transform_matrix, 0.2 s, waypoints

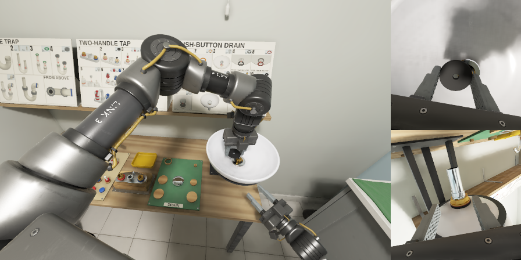R 493 -92 893, 62 79 0, -79 62 0, 56. L 558 26 1022, 11 5 -99, 42 -91 0, 52. Base. Head 21 40. Camera 130 31 1469, 72 28 -64, 36 -93 0
right matrix: -0.003 -0.787 0.617 0.493 -0.002 0.617 0.787 -0.092 -1.000 0.001 -0.003 0.893; gripper: 0.056
left matrix: 0.901 0.421 0.107 0.558 0.418 -0.907 0.048 0.026 0.117 0.002 -0.993 1.022; gripper: 0.052
base: 0.000 0.000 0.000
head: 0.370 0.691

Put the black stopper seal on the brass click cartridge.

right matrix: -0.002 -0.787 0.617 0.492 -0.002 0.617 0.787 -0.092 -1.000 0.000 -0.003 0.893
left matrix: 0.902 0.418 0.109 0.557 0.416 -0.908 0.046 0.026 0.118 0.004 -0.993 1.022; gripper: 0.050
head: 0.369 0.691
